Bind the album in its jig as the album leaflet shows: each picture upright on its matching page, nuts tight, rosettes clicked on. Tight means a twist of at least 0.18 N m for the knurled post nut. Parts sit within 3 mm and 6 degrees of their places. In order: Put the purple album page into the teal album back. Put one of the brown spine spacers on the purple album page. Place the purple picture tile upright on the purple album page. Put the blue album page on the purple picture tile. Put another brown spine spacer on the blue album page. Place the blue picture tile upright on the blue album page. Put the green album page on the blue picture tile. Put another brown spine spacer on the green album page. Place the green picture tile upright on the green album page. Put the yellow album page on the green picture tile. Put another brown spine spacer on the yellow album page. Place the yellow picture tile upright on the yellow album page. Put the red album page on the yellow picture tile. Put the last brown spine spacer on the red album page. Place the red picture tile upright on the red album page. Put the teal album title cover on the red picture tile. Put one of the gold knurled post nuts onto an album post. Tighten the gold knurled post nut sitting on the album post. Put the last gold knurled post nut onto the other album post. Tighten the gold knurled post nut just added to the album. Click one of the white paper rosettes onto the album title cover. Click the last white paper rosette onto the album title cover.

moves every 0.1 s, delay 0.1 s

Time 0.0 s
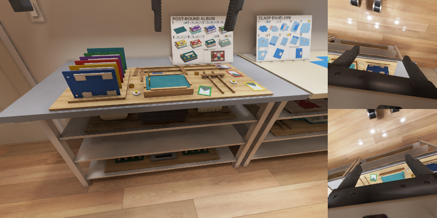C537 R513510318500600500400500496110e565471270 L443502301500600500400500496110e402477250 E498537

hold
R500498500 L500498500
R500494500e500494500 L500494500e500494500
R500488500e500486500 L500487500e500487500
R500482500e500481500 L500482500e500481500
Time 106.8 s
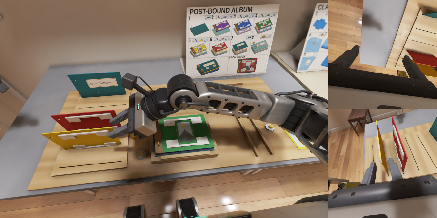C552 R463586298417555490489501599032e581568298 L381566316500600500599500511110e373522245 E493552

R484511498
R488508499
hold
R499501500
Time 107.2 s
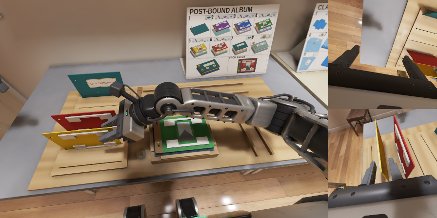C552 R457590297417555490489500599032e574571299 L381566316500600500599500511110e373522245 E493552

hold
R500500500500500500468
hold
hold
hold
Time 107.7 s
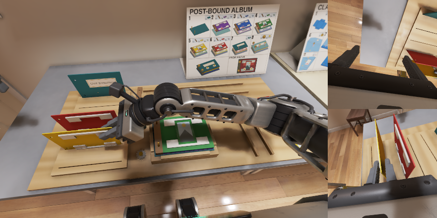C552 R457590298417555490489500599015e574571299 L381566316500600500599500511110e373522245 E493552

hold
R500500499500500500500
hold
hold
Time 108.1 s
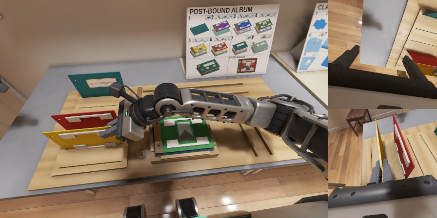C552 R457590298417555491489500599005e574571298 L381566316500600500599500511110e373522245 E493552

hold
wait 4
R500488499
R501476500
R505465500e502483511
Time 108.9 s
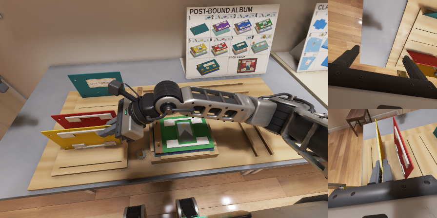C552 R457587297417555491489500599005e574571299 L381566316500600500599500511110e373522245 E493552

R509458501e505479512
R514448502e507473513
R517442503499500500500e509469513
R523450504493501499500
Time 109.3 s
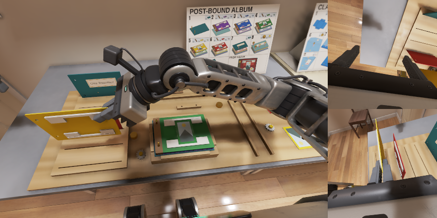C552 R462567298417555491489500599005e575562304 L381566316500600500599500511110e373522245 E493552

R530466506486501498500
R538488509476501496500
R543505511468502494500
R547513512463503494500
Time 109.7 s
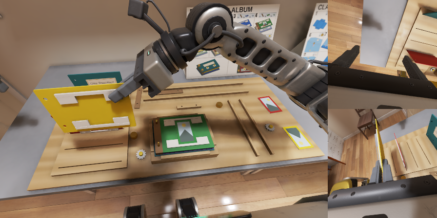C552 R476555301419555478492527596005e584554304 L381566316500600500599500511110e373522245 E493552

R550515513462503493500
R552515514461503493500
R551516515460503493500
R551523515462502493500
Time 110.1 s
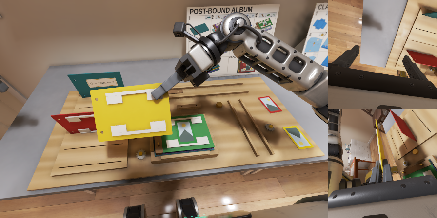C552 R497561306423542453501575566005e597558295 L381566316500600500599500511110e373522245 E493552

R550532514465502493500
R546538513469502494500
R542540511472502495500
R534536509478502495500
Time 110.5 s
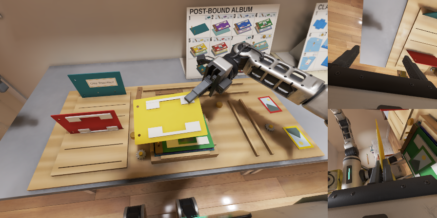C552 R518574312424521439509597522005e602561288 L381566316500600500599500511110e373522245 E493552

R525530507484501496500
R514527503491500498500
R505523501496500499500
R501514500
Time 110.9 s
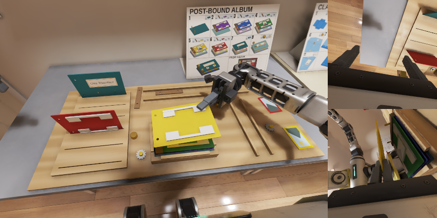C552 R527586315424512437513599502005e601565286 L381566316500600500599500511110e373522245 E493552

hold
hold
hold
hold
R500504500
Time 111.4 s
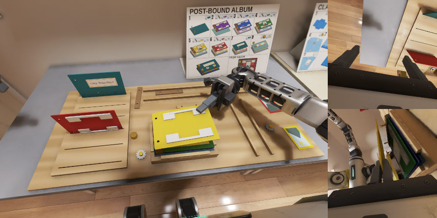C552 R527588315424512437514599502005e600566286 L381566316500600500599500511110e373522245 E493552

R500508501500501501500
R500509501
R500508500
hold
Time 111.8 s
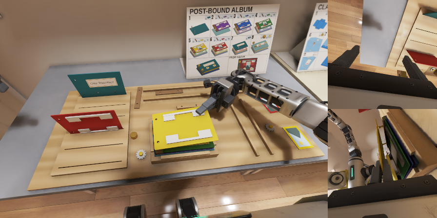C552 R527591315423511437513599502005e600567286 L381566316500600500599500511110e373522245 E493552

R500502500
hold
hold
R500505500
R500509500500500500510
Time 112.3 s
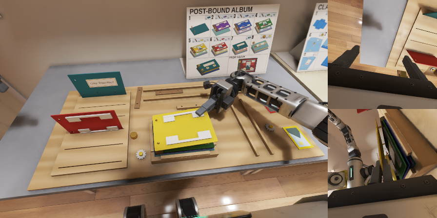C552 R527592315423512437513599502005e599568286 L381566316500600500599500511110e373522245 E493552

R500507500500500500509
R500503500500500499500
R504501501501500496500
R510501502501500492500
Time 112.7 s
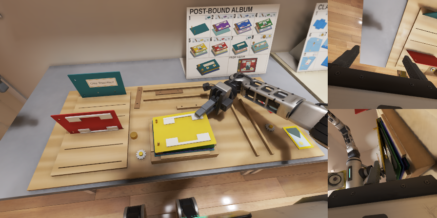C552 R527595315423512437514599502014e598569286 L381566316500600500599500511110e373522245 E493552

R513502503501500489500
R514502503501500489500
R513501502501500491500
R512500502501500493500
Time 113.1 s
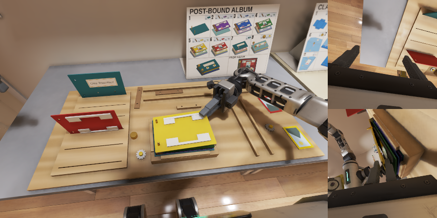C552 R532596316426523437528596503014e601565286 L381566316500600500599500511110e373522245 E493552

R512500502
R513499502
R513492502
R511484502
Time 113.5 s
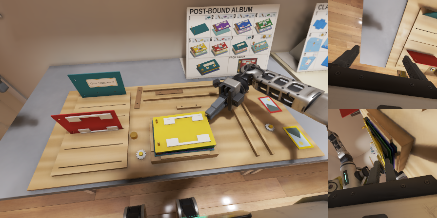C552 R538596317427529438534594504014e604562286 L381566316500600500599500511110e373522245 E493552

R508480502
R507481501
R504488501
R501496500
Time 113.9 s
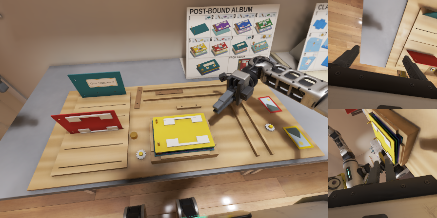C552 R542588317427529438534594504014e606559285 L381566316500600500599500511110e373522245 E493552

hold
R500500500
R499500501500500499515
R491502503502502496500
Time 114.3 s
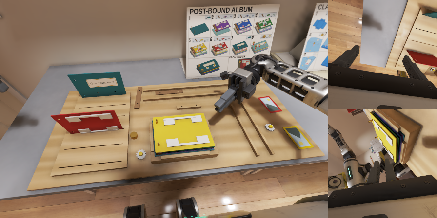C552 R542587317427528438533594504014e607559285 L381566316500600500599500511110e373522245 E493552

R481504507504503492500
R470506511507505487500
R461508514509507482500
R453509517510509478500
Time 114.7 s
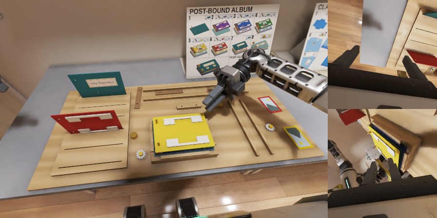C552 R532589321429544445548587508029e605558287 L381566316500600500599500511110e373522245 E493552

R447509520512510475500
R445510521513510474500
R446509521513511474500
R446509521513511473500
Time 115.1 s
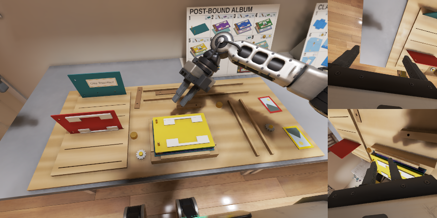C552 R510593330446576464578562512029e594554298 L381566316500600500599500511110e373522245 E493552

R446508522513511473500
R448507522513511474500
R451507520513510475500
R457506517511509478500
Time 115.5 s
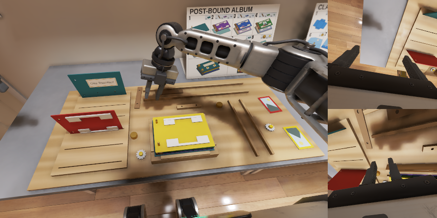C552 R487597339476596487597525507029e568546311 L381566316500600500599500511110e373522245 E493552

R465505514509507482500
R478508510506505487500
R488511505504503493500
R496509502502501497500
